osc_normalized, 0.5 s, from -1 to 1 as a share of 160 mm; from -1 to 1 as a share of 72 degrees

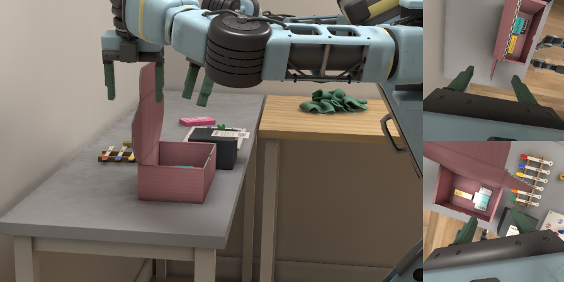R 515 -99 962, 25 12 -96, 54 -84 4, 74. L 598 135 1006, 0 -16 -99, -100 -1 0, 84. Base. Camera 283 1466 1250, 12 -96 -24, -99 -13 2

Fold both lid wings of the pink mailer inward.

[0.318, -0.110, 0.232, -0.045, 0.050, 0.524, -0.34, 0.000, 0.000, 0.000, 0.000, 0.000, 0.000, -0.52, 0.000, 0.000, 0.000]
